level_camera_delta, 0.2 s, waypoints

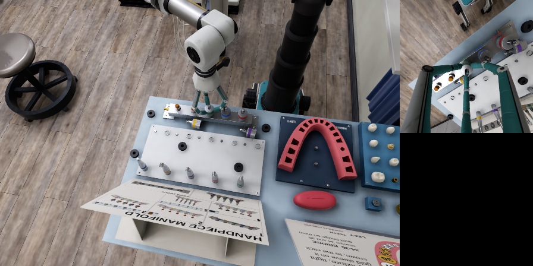R -30 810 504, 0 100 0, 22 0 -97, 25, tips 0 -18 198, 17 10 199, -17 10 199. Base. Camera 868, -7 89 45, 100 8 0

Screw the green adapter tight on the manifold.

R501500500499572500485t500514495i478490492m521488492 B500500500
